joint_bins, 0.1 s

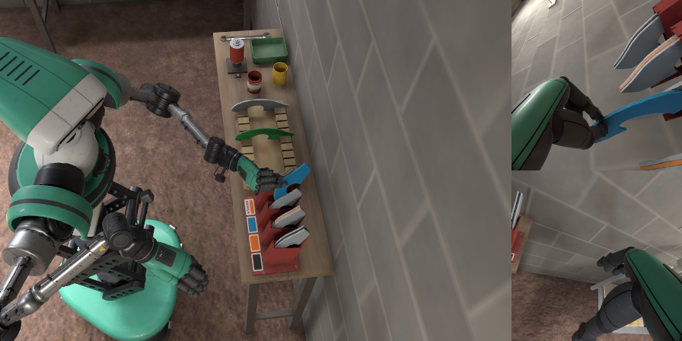R joints 32 108 9 126 99 -84 48, 368 -332 1248, 0 0 -100, 98 -21 0, 96, tips 15 -12 123, 21 106 124, 4 106 125, -13 107 122, -28 104 102. L joints 41 29 -48 109 -10 -32 -22, 609 18 1096, 98 12 -13, -15 96 -22, 0, tips 16 -38 125, 17 -53 126, 6 -45 63, -10 -43 56, -22 -42 51. Torso joints 301. Base. Camera 524 -739 2384, 0 52 -85, 100 5 4

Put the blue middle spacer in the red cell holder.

128 128 128 128 128 128 128 255 128 128 128 128 128 128 128 128 128 128 128 128 128 128 128 126 127 128 127 125 129 128 0 128 128 128 128 128 128 128 128 128 128 128 128 128 128 128 128 128 128 128
